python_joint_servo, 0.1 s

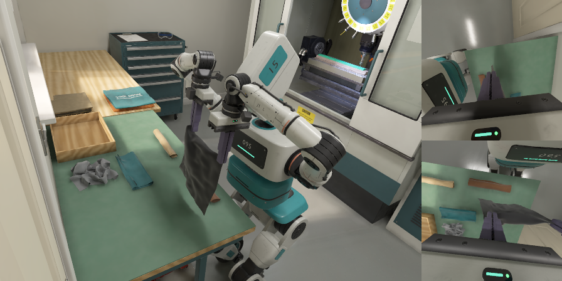R joints 143 35 -90 103 -44 107 -100, 309 -135 314, 9 -1 -100, 9 100 0, 3. L joints 138 25 -87 97 132 -103 -16, 328 70 301, 9 -1 -100, 99 -9 9, 3. Torso joints 229. Base. Camera 850 662 837, -53 -67 -51, -81 58 8
right.servo_j([2.504, 0.614, -1.573, 1.797, -0.767, 1.865, -1.748])
right.gripper.move(0.003)
left.servo_j([2.405, 0.428, -1.521, 1.698, 2.310, -1.802, -0.281])
left.gripper.move(0.003)
torso.move(0.229)
base.move(0.000, 0.000, 0.000)

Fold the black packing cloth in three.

right.servo_j([2.507, 0.616, -1.566, 1.800, -0.743, 1.875, -1.736])
right.gripper.move(0.005)
left.servo_j([2.406, 0.429, -1.511, 1.705, 2.333, -1.808, -0.265])
left.gripper.move(0.001)
